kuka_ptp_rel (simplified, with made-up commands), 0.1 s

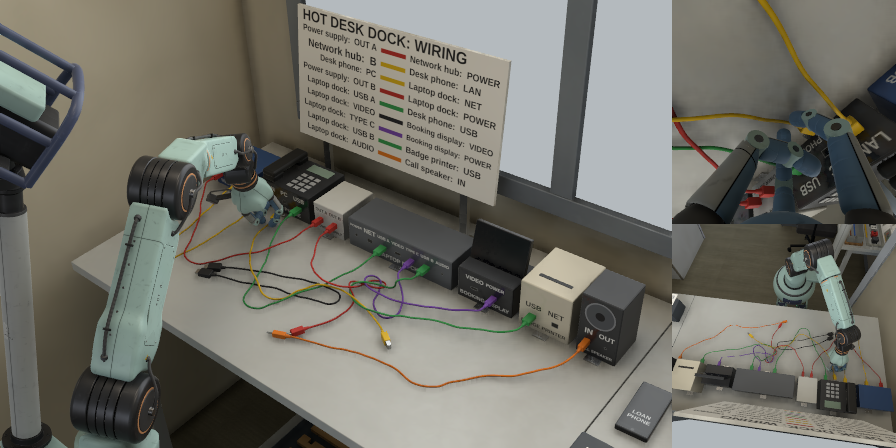R joints -26 24 80 -15 46 23, 588 250 19, 31 6 -95, 93 17 31, 23, tips 0 29 102, 14 8 146, -13 7 147. Torso joints 41. Base. Camera -506 -1006 1179, 59 56 -58, 65 -76 -7

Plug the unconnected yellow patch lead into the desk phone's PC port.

PTP_REL {A1 0.02, A2 0.12, A3 0.17, A4 -0.06, A5 -0.29, A6 0.08}
GRIP(23.6)
